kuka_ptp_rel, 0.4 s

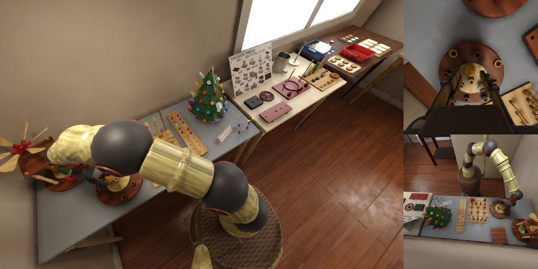R joints -53 28 26 72 0 53 -17, 439 539 838, 1 0 -100, 94 -34 1, 48. Torso joints 112. Base. Camera 41 172 1589, 50 -21 -84, -38 -92 1

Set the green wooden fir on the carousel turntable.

PTP_REL {A1 1.02, A2 -7.27, A3 0.26, A4 5.51, A5 -0.11, A6 1.81, A7 -5.48}
